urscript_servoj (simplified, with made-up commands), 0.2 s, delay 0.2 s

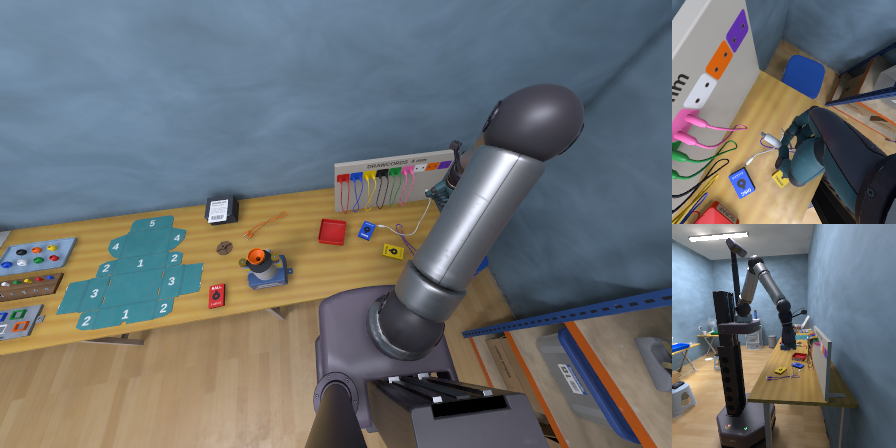R joints 36 40 -1 97 9 34 49, 491 -251 227, 18 58 -79, 5 -81 -58, 0, tips 18 39 107, 19 51 108, 7 45 62, -10 44 55, -22 42 50. Torso joints 791. Base. Camera 10 145 901, 51 -5 -86, -10 -99 0
servoj([0.6332, 0.7055, -0.0114, 1.6902, 0.1629, 0.5966, 0.8624])
rq_move(255)
set_thumb([0.018, 0.039, 0.107])
set_index([0.019, 0.051, 0.108])
set_middle([0.007, 0.045, 0.062])
set_ring([-0.010, 0.044, 0.055])
set_little([-0.022, 0.042, 0.050])
set_torso([0.791])
set_base([0.000, 0.000, 0.0000])

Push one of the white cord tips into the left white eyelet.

servoj([0.6652, 0.7596, 0.0551, 1.6202, 0.1970, 0.5577, 0.7976])
set_thumb([0.019, 0.055, 0.096])
set_index([0.022, 0.036, 0.097])
set_little([-0.022, 0.043, 0.050])
set_base([0.000, 0.000, 0.0004])
